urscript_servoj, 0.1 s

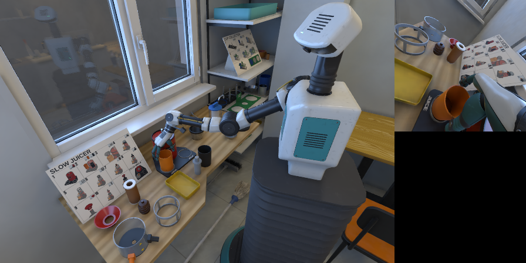R joints 52 -4 44 28 -74 -56, 648 -94 123, 0 1 -100, 55 83 1, 96, tips 16 -10 123, 24 103 125, 7 104 126, -10 40 62, -21 39 57. Torso joints 399. Base. Camera 146 667 884, 30 -77 -57, -94 -33 -5
servoj([0.9089, -0.0774, 0.7747, 0.4880, -1.2863, -0.9807])
rq_move(0)
set_thumb([0.016, -0.010, 0.123])
set_index([0.024, 0.103, 0.125])
set_middle([0.007, 0.104, 0.126])
set_ring([-0.010, 0.040, 0.062])
set_little([-0.021, 0.039, 0.057])
set_torso([0.399])
set_base([0.000, 0.000, 0.0000])

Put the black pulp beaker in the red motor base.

servoj([0.8373, -0.0816, 1.0092, 0.4444, -1.4123, -0.8749])
set_thumb([0.016, -0.012, 0.124])
set_index([0.023, 0.106, 0.124])
set_middle([0.007, 0.107, 0.126])
set_ring([-0.010, 0.042, 0.065])
set_little([-0.021, 0.039, 0.059])
set_base([0.000, 0.000, 0.0005])
